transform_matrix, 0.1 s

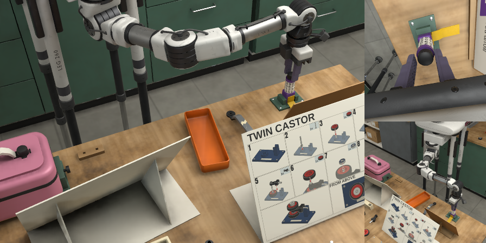R 664 453 120, -1 0 -100, 99 -14 -1, 33. Base. Camera 1541 -425 1055, -64 34 -69, 50 86 -3
matrix: 0.139 0.990 -0.011 0.664 0.990 -0.139 -0.004 0.453 -0.005 -0.010 -1.000 0.120; gripper: 0.033
base: 0.000 0.000 0.000

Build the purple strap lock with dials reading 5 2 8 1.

matrix: -0.375 0.927 -0.013 0.664 0.927 0.375 -0.001 0.453 0.004 -0.012 -1.000 0.119
